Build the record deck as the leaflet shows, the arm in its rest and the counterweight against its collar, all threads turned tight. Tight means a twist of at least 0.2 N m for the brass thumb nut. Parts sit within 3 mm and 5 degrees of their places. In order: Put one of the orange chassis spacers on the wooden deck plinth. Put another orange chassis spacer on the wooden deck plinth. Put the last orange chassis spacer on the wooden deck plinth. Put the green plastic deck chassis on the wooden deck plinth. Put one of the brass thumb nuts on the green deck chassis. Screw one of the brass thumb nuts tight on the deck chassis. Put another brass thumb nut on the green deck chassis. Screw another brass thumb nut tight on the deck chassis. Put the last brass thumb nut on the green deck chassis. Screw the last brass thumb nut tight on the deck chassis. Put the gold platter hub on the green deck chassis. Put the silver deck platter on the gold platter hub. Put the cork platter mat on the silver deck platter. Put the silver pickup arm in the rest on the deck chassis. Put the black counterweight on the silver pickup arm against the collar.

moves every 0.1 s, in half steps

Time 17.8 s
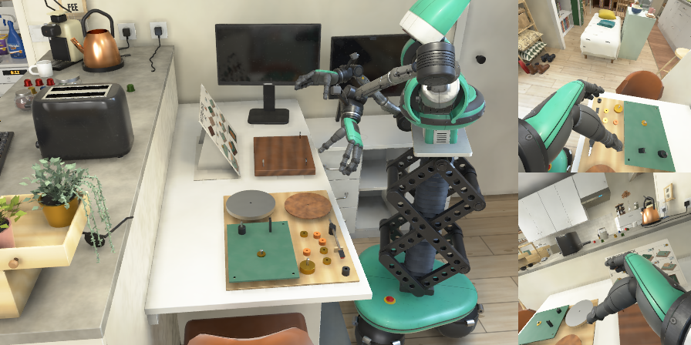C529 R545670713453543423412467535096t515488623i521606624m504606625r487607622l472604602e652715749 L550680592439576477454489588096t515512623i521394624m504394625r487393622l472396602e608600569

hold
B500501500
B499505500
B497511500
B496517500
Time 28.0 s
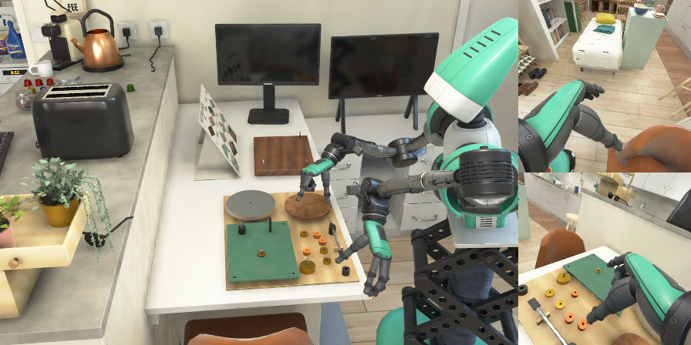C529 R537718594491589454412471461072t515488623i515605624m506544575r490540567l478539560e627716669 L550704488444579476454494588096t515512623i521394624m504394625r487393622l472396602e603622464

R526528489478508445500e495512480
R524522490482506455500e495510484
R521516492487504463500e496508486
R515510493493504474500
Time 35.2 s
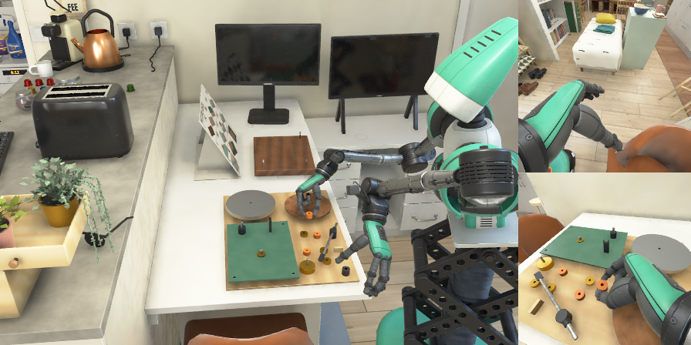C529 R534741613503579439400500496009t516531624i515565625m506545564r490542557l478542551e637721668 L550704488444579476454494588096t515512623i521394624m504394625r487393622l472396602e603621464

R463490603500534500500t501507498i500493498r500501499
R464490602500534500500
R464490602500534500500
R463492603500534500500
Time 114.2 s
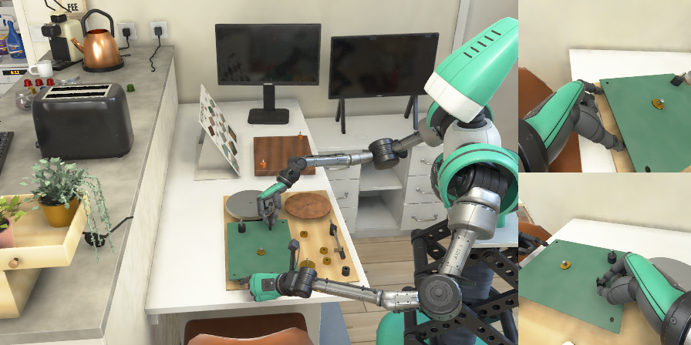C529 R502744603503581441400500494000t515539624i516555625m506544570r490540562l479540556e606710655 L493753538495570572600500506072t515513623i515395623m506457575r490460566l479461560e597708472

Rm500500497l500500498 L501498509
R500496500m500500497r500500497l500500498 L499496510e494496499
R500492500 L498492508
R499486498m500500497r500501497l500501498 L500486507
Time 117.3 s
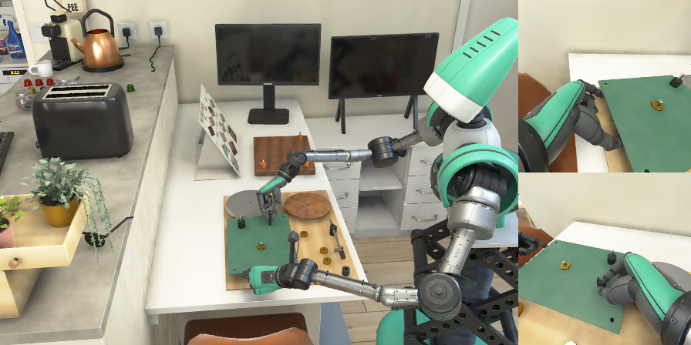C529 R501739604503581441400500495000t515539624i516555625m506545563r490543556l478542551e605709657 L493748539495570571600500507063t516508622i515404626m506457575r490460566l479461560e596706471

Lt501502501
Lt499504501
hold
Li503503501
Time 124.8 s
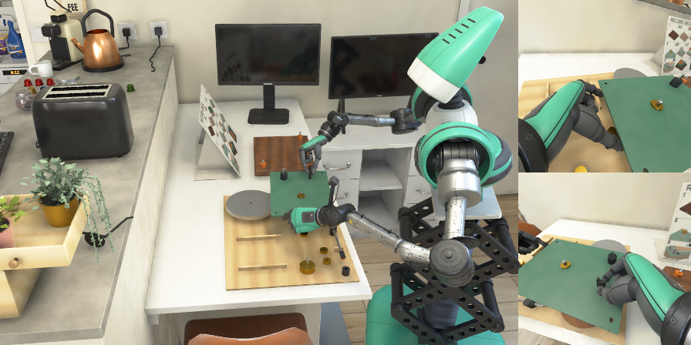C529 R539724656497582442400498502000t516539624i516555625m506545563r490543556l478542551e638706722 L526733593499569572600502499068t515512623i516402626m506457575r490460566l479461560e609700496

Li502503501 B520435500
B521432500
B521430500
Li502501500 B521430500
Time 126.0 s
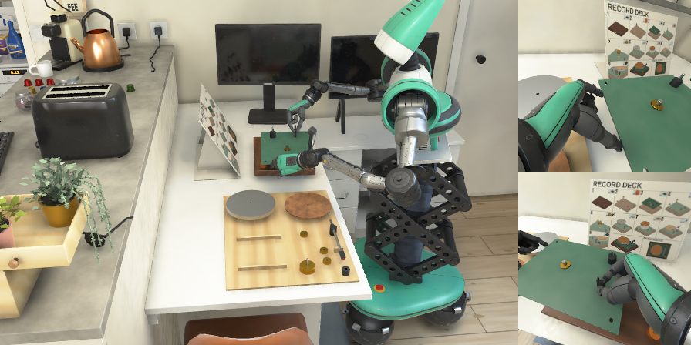C529 R532724744498581442400498501000t516539624i516555625m506545563r490543556l478542551e631706810 L519733681499569572600502499068t515512623i516402626m506457575r490460566l479461560e603700584

Li501503501 B514454500
B513459500
B511465500
Li502501500 B508473500
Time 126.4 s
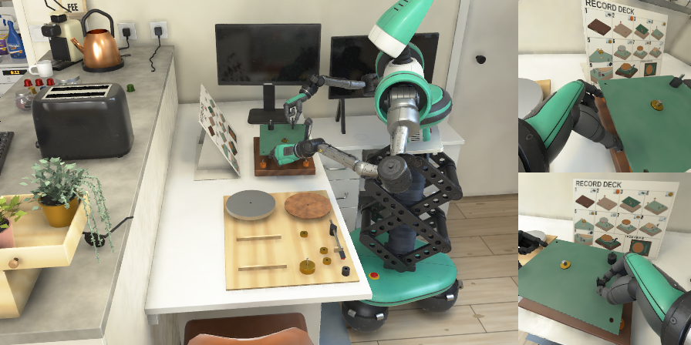C529 R531724763497581442400498501000t516539624i516555625m506545563r490543556l478542551e630706829 L518733700499569572600502499068t515512623i515403626m506457575r490460566l479461560e601700603

B506480500
B504487500
B502493500
hold
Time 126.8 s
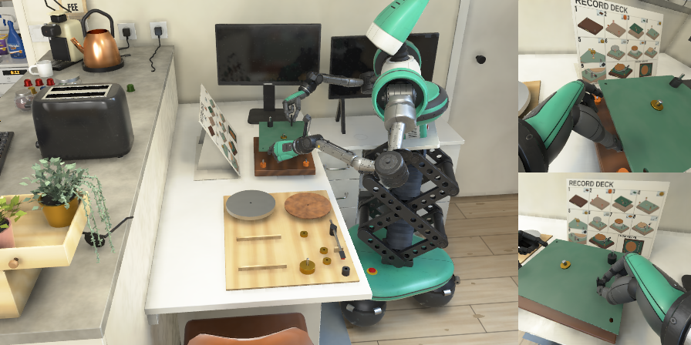C529 R530724769497581442400498501000t516539624i516555625m506545563r490543556l478542551e629706835 L517733706499569572600502499068t515512623i515402625m506457575r490460566l479461560e601700609

hold
hold
Li502502501
Li503503501
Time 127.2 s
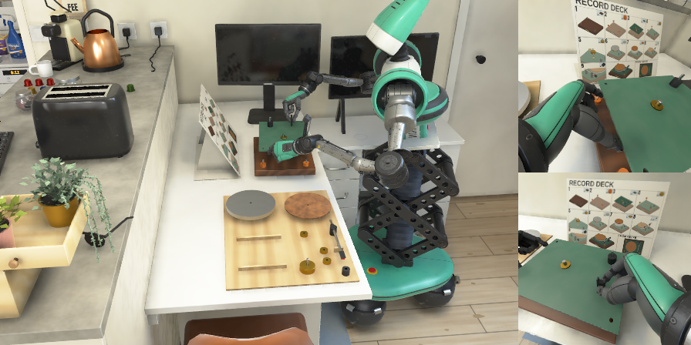C529 R530724769497581442400498501000t516539624i516555625m506545563r490543556l478542551e629706835 L517733706499569572600502499068t515512623i515402625m506457575r490460566l479461560e601700609

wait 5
Li502503501
hold
hold
hold
hold
R502496496 L503498501i502502500
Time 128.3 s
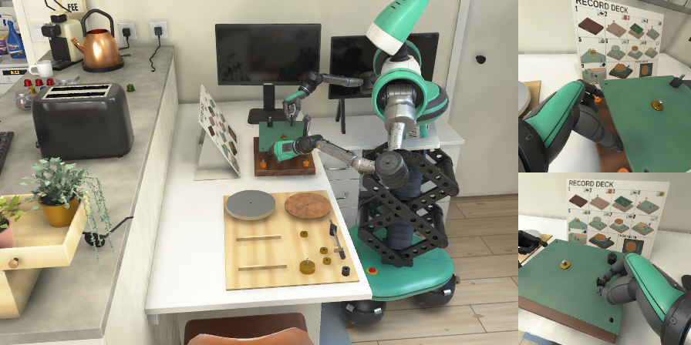C529 R530724769497581442400498501000t516539624i516555625m506545563r490543556l478542551e629706835 L517733706499569572600502499067t515512623i516404626m506457575r490460566l479461560e601700609

R503498493 L505498497500500500500
R503506489 L507504493
R504514488500498500500 L510516489i501502501
R504522488 L510526489500500500500
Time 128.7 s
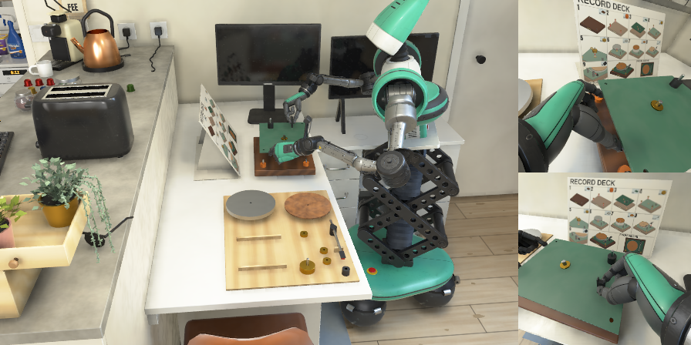C529 R531725768498582442400498501000t516539624i516555625m506545563r490543556l478542551e629707834 L518734705499569572600502500067t515512623i516403626m506457575r490460566l479461560e602699608

R503528489 L508528490i501504501
R503524493 L506522494498500501500i502503501
R502514496 L504514500
R501504497500498500500 L503506501
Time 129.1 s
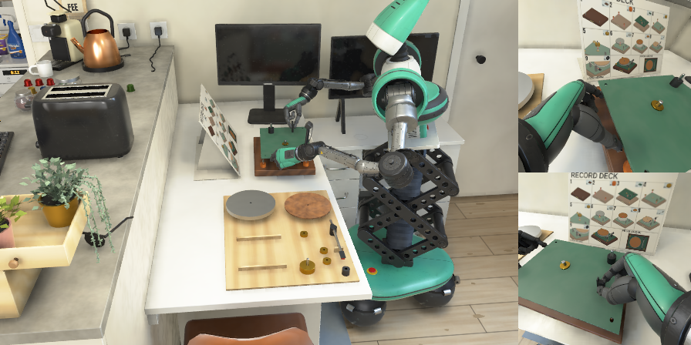C529 R531730766498582442400498501000t516539624i516555625m506545563r490543556l478542551e630709833 L519739703498569572600502500067t515512623i515404626m506457575r490460566l479461560e604700608

Rt505532484 L503502501501500502500i502501500
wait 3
Li503501501
hold
Li503502501
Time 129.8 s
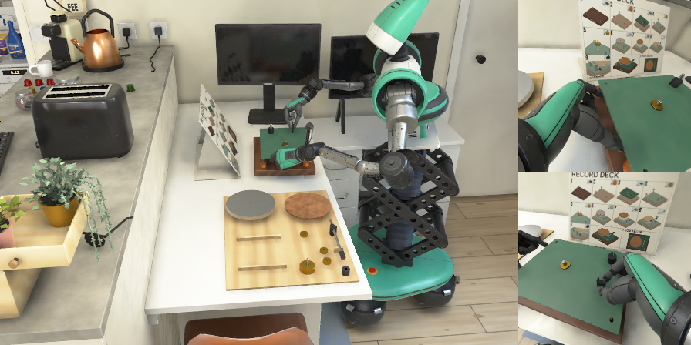C529 R531731766499582442400498500000t515539624i516555625m506545563r490543556l478542551e630709833 L519739703498569572600502501068t515512623i516403626m506457575r490460566l479461560e605700608

hold
R502498499
Li502502500
hold
Li502501500
hold
Li501503501
hold
hold
Li502502501
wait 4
Li502501500
hold
hold
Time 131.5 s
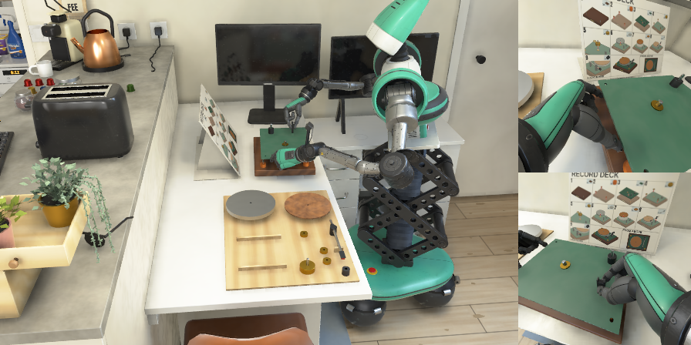C529 R531731766499582442400498500000t515539624i516555625m506545563r490543556l478542551e630709833 L519739703498569572600502501068t515512623i516402626m506457575r490460566l479461560e605700608

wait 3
Li503501501
Li503502501
hold
R499498498 L500498500
R496498498 L497500499
R492498495 L494502499
R491498494 L493502497
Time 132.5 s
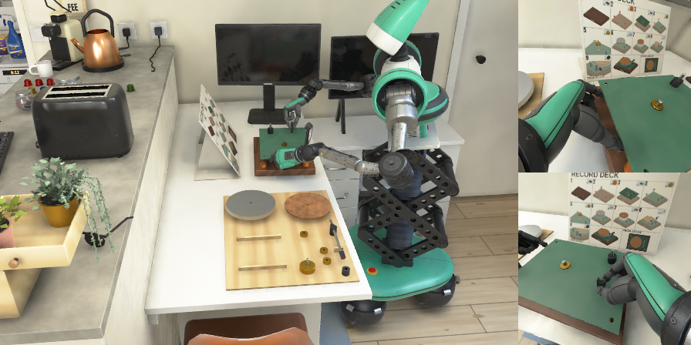C529 R530731766499582442400498500000t515539624i516555625m506545563r490543556l478542551e629709833 L518740703498569572600502501068t515512623i516403626m506457575r490460566l479461560e604700609

R492500495 L494502499501500502500
R493500497 L496502500i501501500
hold
hold
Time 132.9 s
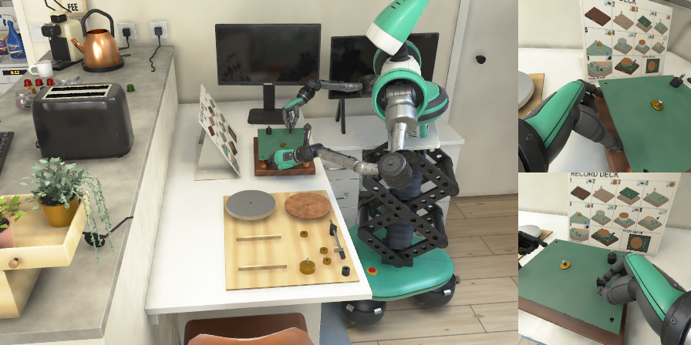C529 R529731766499582442400498500000t515539624i516555625m506545563r490543556l478542551e628710832 L517740703497569573600503501068t515512623i516403626m506457575r490460566l479461560e604701609

hold
Li502502501
hold
Li502503501
hold
hold
hold
Li502501500
hold
hold
Li502502501
Li502503501
Li502503501
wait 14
R501500497 L503500501
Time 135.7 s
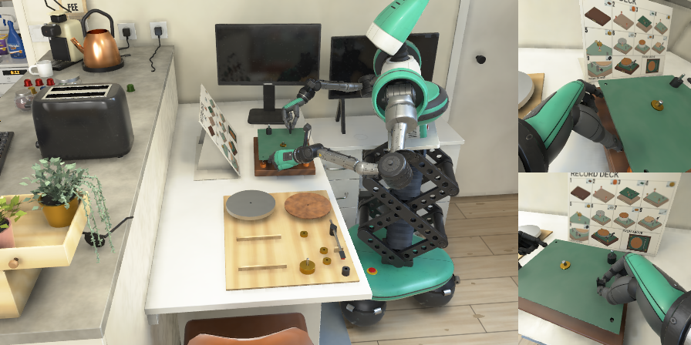C529 R529731766499582442400498500000t515539624i516555625m506545563r490543556l478542551e628710832 L517740703497569573600503501067t515512623i515404626m506457575r490460566l479461560e604701609

R501504497501498502500 L504504500500500500500
R502508499 L503510501
R502510499 L503512501
R502510499 L503510501
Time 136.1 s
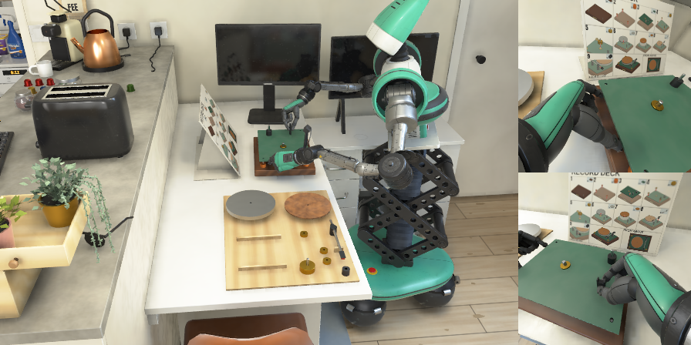C529 R529733766499582443400498499000t515539624i516555625m506545563r490543556l478542551e628710832 L517742702497569573600502502067t515512623i516404626m506457575r490460566l479461560e604702609

R501508497 L503508501
hold
hold
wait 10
Rt507532484 Li502501501
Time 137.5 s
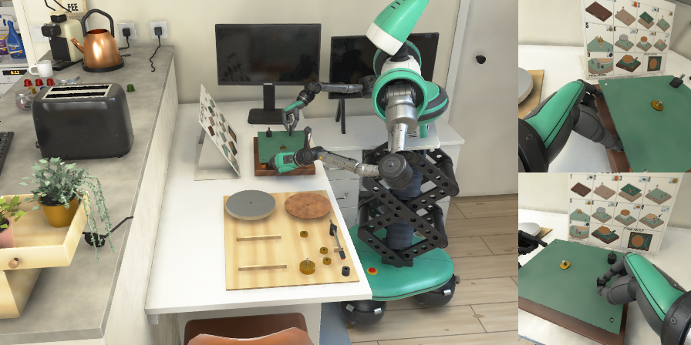C529 R529734766499582443400498499000t515539624i516555625m506545563r490543556l478542551e629710832 L517743702497569573600502502067t515512623i515404626m506457575r490460566l479461560e605702610

hold
hold
Li502502500
Li502501500
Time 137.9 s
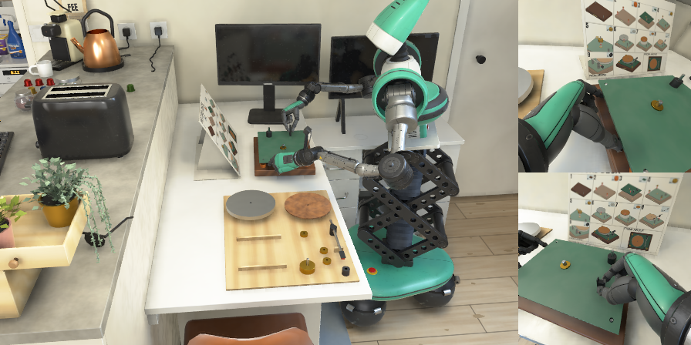C529 R529734766499582443400498499000t515539624i516555625m506545563r490543556l478542551e629710832 L517743702497569573600502502068t515512623i515403626m506457575r490460566l479461560e605702610

Li502500500
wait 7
Li502500500
hold
hold
hold
R502502499 L501502502i502501500
R502506499 L501506502
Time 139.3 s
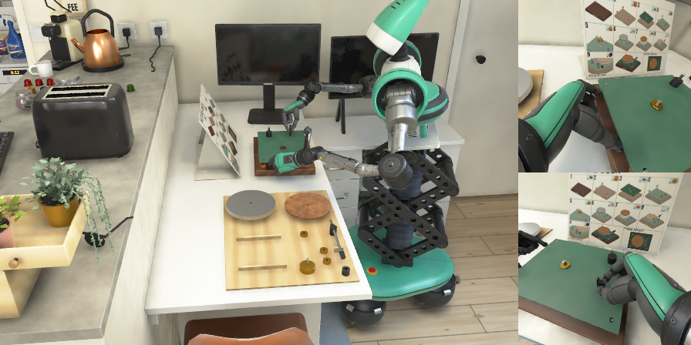C529 R529735766499582443400498499000t516539624i516555625m506545563r490543556l478542551e629710832 L517743703497569573600502502068t515512623i515401625m506457575r490460566l479461560e605702610

R502510499 L501508502i502502501
R501510497 L502508499i502503501
R501510497 L502506499
R501508497
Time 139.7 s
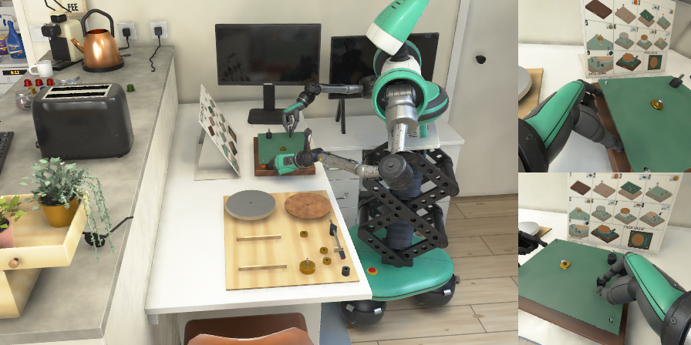C529 R529736766498582442400497499000t516539624i516555625m506545563r490543556l478542551e629711831 L517745703497569573600502502068t515512623i516403626m506457575r490460566l479461560e605703610

R501508497499500498500
Li501501501
Li501501501
hold
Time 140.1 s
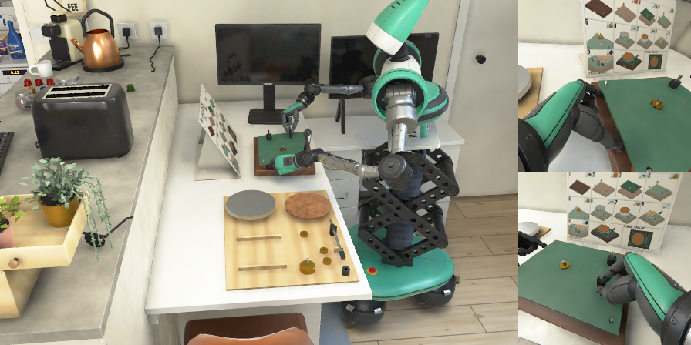C529 R529737766499581442400498499000t516539624i516555625m506545563r490543556l478542551e629711831 L517745703497569573600502502067t515512623i515404626m506457575r490460566l479461560e605703610

hold
Rt505531485i507469483 Li501500500
Li501499499
Li501498499
Li502497499
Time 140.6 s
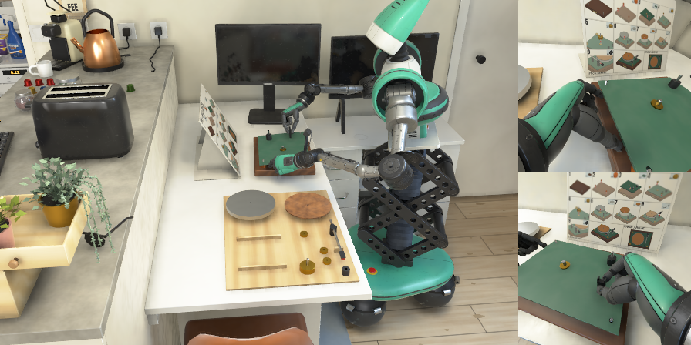C529 R529737766499581442400498499000t516539624i516556625m506545563r490543556l478542551e629711831 L518745703497569573600502502068t515512623i515403626m506457575r490460566l479461560e605703610

hold
hold
Li502499500
hold
Li501500500
hold
Li501501501
Li502501501
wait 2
Li502500500
Li501499500
hold
Li501498499
